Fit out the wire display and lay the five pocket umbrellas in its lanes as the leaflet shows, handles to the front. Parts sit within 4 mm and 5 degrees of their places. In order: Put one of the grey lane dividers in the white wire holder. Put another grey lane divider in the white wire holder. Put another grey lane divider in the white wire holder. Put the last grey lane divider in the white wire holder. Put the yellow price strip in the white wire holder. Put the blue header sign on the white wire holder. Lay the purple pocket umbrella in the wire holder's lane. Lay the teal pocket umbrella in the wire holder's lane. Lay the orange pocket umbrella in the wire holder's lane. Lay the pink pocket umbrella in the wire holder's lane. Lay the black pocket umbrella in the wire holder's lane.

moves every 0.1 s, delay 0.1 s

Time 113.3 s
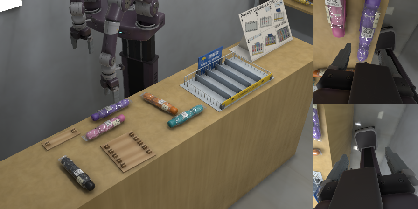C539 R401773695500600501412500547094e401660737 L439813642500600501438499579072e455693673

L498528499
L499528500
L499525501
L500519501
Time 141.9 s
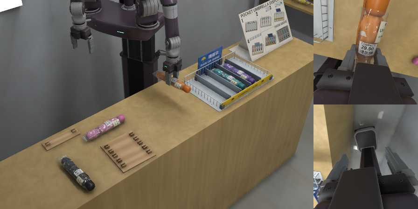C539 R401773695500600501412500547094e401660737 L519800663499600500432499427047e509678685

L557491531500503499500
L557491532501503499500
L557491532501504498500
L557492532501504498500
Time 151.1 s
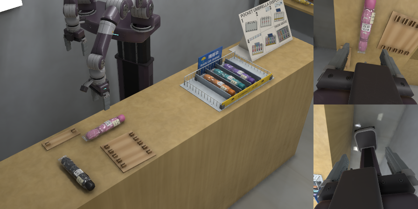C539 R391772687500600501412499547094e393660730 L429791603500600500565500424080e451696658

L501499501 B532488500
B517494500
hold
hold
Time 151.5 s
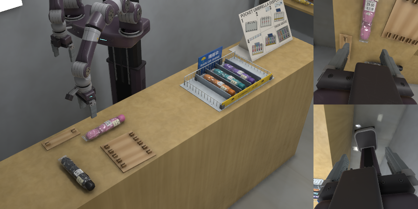C539 R380773677501600501412500547094e382659721 L418792593501600501565500424080e441695648

hold
hold
hold
hold
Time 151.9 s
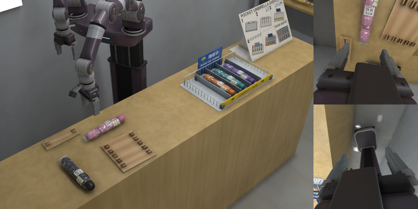C539 R382772679500600501412499547094e383659721 L421791595500600500565501424080e441696648

hold
hold
hold
L502500503500500500492
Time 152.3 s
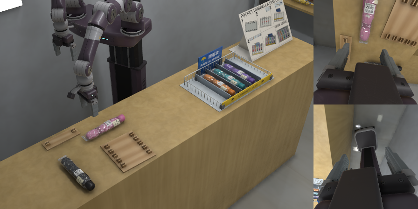C539 R382773679500600501412500547094e382659721 L420791595500600500565500424080e440696648

L504508505
L509517510
L515526516
L520532521
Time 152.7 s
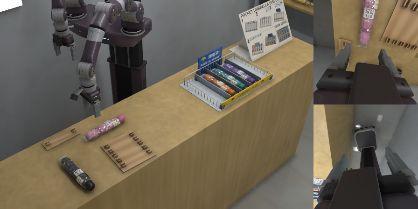C539 R382773678500600501412500547094e382660721 L423797597500600501565501424072e441696648

L520533521
L516533517
L510532512500501500500
L506529507
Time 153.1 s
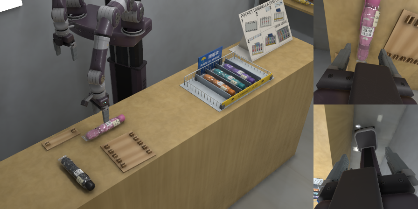C539 R382772679500600501412500547094e382659721 L431812605500600501565501424072e444700647

L503529504
L501528503
L500525502
L500520502
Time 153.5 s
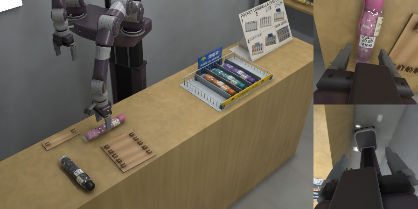C539 R382773678500600501412500547094e382660721 L432825606500600501565501424072e444710645

L500512502
L500504501
L500500501
hold
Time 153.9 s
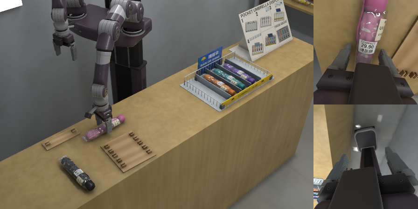C539 R382773678500600501412500547094e382659721 L432829606500600501565500424072e444715644

L500499502500500500460
L500499502500500500460
L500499501500500500460
L499499501499500500490
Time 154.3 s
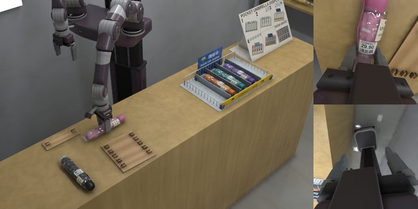C539 R382773678500600501412500547094e382660721 L432830606500600501565501424047e444715644

L499499501499500500490
L500500501500500500490
hold
hold
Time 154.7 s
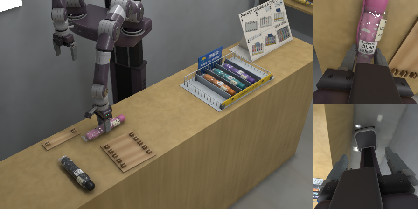C539 R382773678500600501412500547094e382660721 L432830606500600501565501424047e444715644

hold
hold
L500486501
L502472503
L511462507500504500500
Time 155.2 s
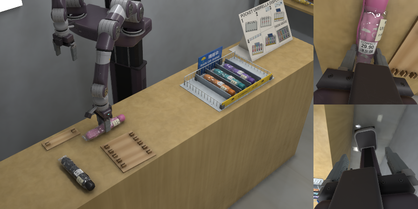C539 R382773678500600501412499547094e382660721 L432828606500600501565500424047e444714644

L522462514500508500500
L536470522500512500500
L548480528501516500500
L555486532501519500500
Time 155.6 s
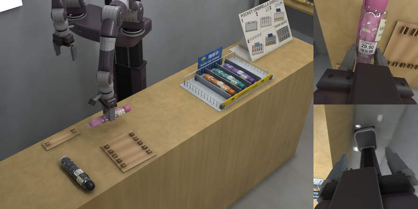C539 R382773679500600501412500547094e382659721 L441814611500600500556500417047e450698648

L557488534501520500500
L558489534501520499500
L557489534500519499500
L557489535500519499500
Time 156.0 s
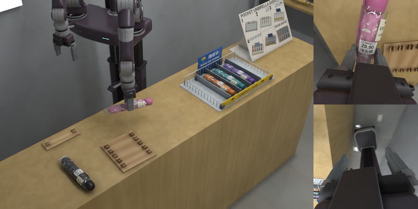C539 R382773678500600501412499547094e382660721 L466809624499600500530500405047e466688654

L558488536501520499500
L558488535501520499500
L557489534501519499500
L558489534501520499500
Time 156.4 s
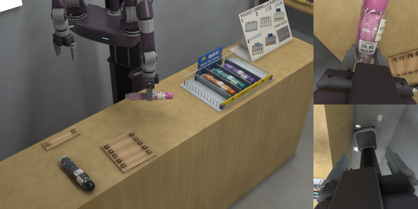C539 R382773678500600501412500547094e382660721 L490805639499600500501500400047e483682662

L558489535500520499500
L558489536500519499500
L558489535501519498500
L558488535501520498500
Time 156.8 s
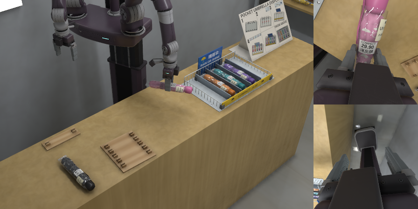C539 R382773678500600501412500547094e382660720 L515801653498600499471499404047e500679673

L558488536501520499500
L558489535501519499500
L557489534501519499500
L554489533501518499500
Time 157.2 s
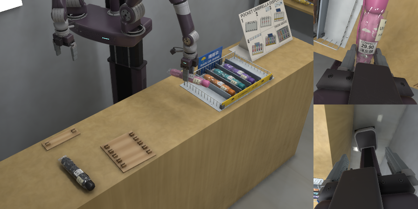C539 R382773679500600501412500547094e382660720 L540797667499600500444499417047e512679685

L549490531501517499500
L538492524500513498500
L526494516500509498500
L514495508
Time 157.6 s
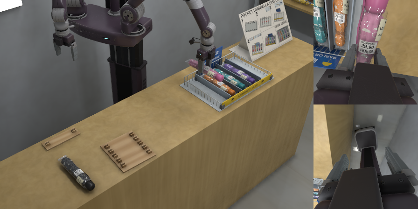C539 R382772679500600501412500547094e382660721 L561793678499600500426499433047e521681694

hold
L500498501
L499498501500501500500
hold
